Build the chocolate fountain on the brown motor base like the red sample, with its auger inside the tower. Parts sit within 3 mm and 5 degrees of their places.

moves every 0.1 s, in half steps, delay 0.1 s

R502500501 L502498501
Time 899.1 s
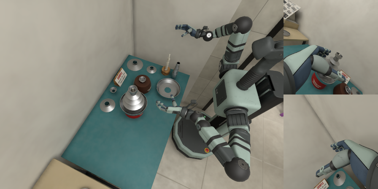C560 R570673483404506471471493595081t513490603i518589604m503590605r489590602e639628435 L538697357456511589590501544081t513510603i518411604m503411605r489410602e602673262

R494498507501500496500t500503501i500497501m500496500r500496500 L503502505498502501500t500497501i500503501m500504500r500504500
R481494516501502490500t500507501i500493501m500493500r500493500 L505510512493506504500t500493501i500507501m500507500r500507500
R466488526501504482500t500510501i500490501m500490500r500490500e438512444 L505518520483510508500t500490501i500510501m500510500r500510500
R452482533501504473500t500511500i500489500m500489500r500489500e416524434 L506522524479512511500t500489500i500511500m500511500r500511500
R445474535502504468500t500511500i500490500m500489500r500489500e427528441 L507524529474516512500t500489500i500510500m500511500r500511500
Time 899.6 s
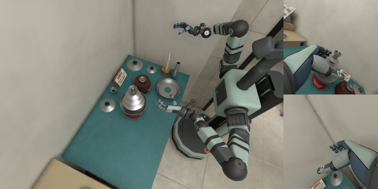C560 R564671488406519473471496596067t513499605i518579606m503580605r490580602e628631426 L539701361461518590592509538067t513501605i518421606m503420605r490420602e599675263

R447466536503506464500t500506500i500498500m500498500r500495500e448524455 L510526534472518513500t500489500i500511500m500511500r500511500
R456460534503506464500t501520499i500489500m500494500r500496500e466518472 L514524535469518515500t500489500i500511500m500511500r500511500
R461460529503506466500t500502500i500498500m500498500e474514489 L514524535469518515500t500488500i500511500m500512500r500511500
R464462526503506464500t500509500i500495500m500496500e477512502 L516526535469518515500t500499500i500500499m500501500r500506500
R466462520503506464500t500493500i500503500m500499500 L515528537471518515500t501489498i500506499m500503499r500505500
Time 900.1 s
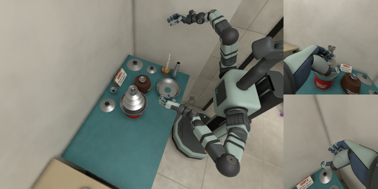C560 R551663496416550478475502597047t513512605i518570606m503572605r490573602e619635420 L542708370472538588594529517037t513486605i518436605m503436605r490436602e594675267

R471466515505504464500t500495500 L517528538472518513500t500501500i500502500m500502500r500501500
R477468510507504465500 L519530536470518513500t500497500i500504500m500505500r500503500
R484474506509506465500 L521532537470518513500t499499500i500503500m500504500
R487478501509506465500 L525534540469518515500t501487498i500506499
R493488496509506465500 L527538540472518513500t502473492i500514497m500506498r500501500
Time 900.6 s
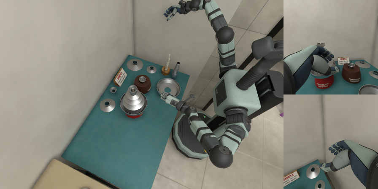C560 R545656498436576485481503598052t513508605i518572606m503572605r490572602e616637425 L547718380480558579590542492028t513481604i518441605m503439605r490439602e587671276

R498496493509506465500 L529540541472518513500t500500501i500500501m500501500
R503504488509504467500 L532546542472520513500i500496501
R508514486508504469500 L535548540472520513500t499515504
R510518484507504475500 L539554541472520513500
R510516486505504483500 L543558542472520513500
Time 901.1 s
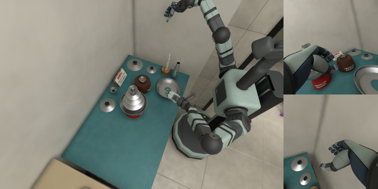C560 R546659496460591494486500599052t513507605i518572606m503572605r490572602e613639426 L555731390484575564581547465027t513480605i518441605m503441605r490440602e578670290

R506512493503502490500 L546564543472522513500
R505506497 L549570542472522513500
L553576541472522513500
L558580540473522516500e467538584
L557576536474520514500e475542580
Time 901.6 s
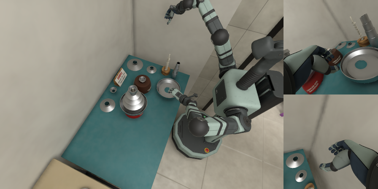C560 R547661495464593496487500599052t513507605i518572606m503572605r490572602e612639425 L567748400486586548567544441028t513481605i518441605m503441605r490440602e571673307

L554572529476520512500e483538578
L546556522480518511500e492526568
R502498499 L538540514483514510500
L527520507485510509500
L516504502490508506500
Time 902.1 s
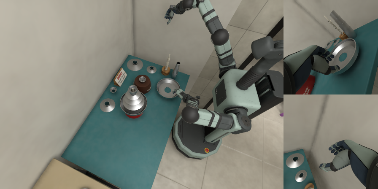C560 R547660495464593496487500599052t513507605i518572606m503572605r490572602e612639425 L579764406482593533551537423028t513481605i518440605m503441605r490440602e567680328

L508496500493506502500
L504496499498502501500
hold
hold
hold
hold
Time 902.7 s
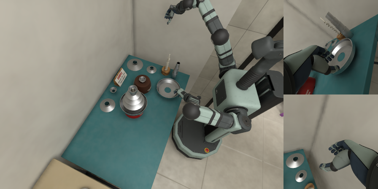C560 R547660495464593495487500599052t513507605i518572606m503572605r490572602e612639425 L580764406481593531549536420028t513481605i518440605m503441605r490440602e568678329

hold
R505496495 L502498499
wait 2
L502498499
hold
L501502498
L499516502
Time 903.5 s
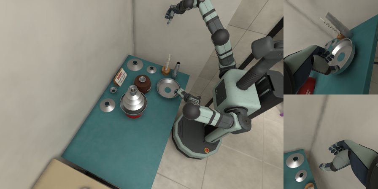C560 R547660495464593495487500599052t513507605i518572606m503572605r490572602e612639425 L580764406481593531549536420028t513481605i518440605m503441605r490440602e568678329

L498534508
L500550508
L498552506500500500500t500497500i500502500m500501500r500502500
L499544502t500495499i500501500r500503500
L500530500500500500500t501485497i500506499m500503500e496530507
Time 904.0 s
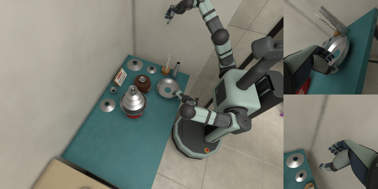C560 R547660495464593495487500599052t513507605i518572606m503572605r490572602e612639425 L579776408481593530549536420025t513479605i518442605m503441605r490441602e566689334

L502514499t500499500i500502500
Lt500493498i500504499
Lt499506501i500499500
Lt499502501i500500501m500501501r500502500
Lt500500501i500502501m500504500r500505500
Lm500505500
Lt500496500i500506500m500506500r500505500
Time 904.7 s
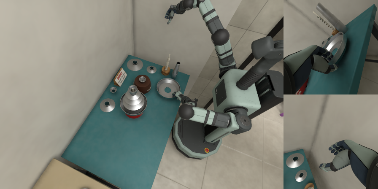C560 R547660495464593495487500599052t513507605i518572606m503572605r490572602e612639424 L579777408481593530549536420016t513474604i518445606m503446605r490445602e566691334

Lt500496500i500506500m500505500r500505500
Li500506500m500505500r500505500
Lt500496500i500506500m500505500r500505500
Lt500496500i500506500m500505500r500505500
Lt500496500i500506500m500505500r500505500
